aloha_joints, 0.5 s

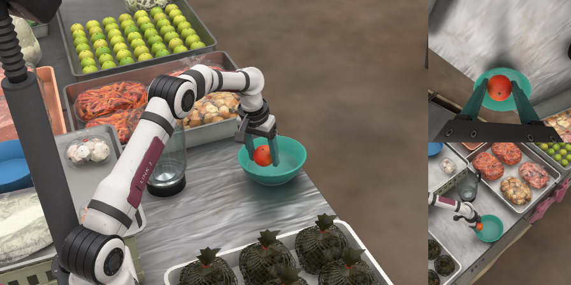R joints -41 54 65 -15 57 -16, 429 377 96, 16 14 -98, -67 75 0, 51. Camera 35 -783 1000, 19 80 -57, 95 -29 -10
[-0.720, 0.943, 1.129, -0.265, 1.002, -0.278, 0.64]

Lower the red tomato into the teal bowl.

[-0.737, 1.173, 0.791, -0.272, 1.015, -0.263, 0.62]
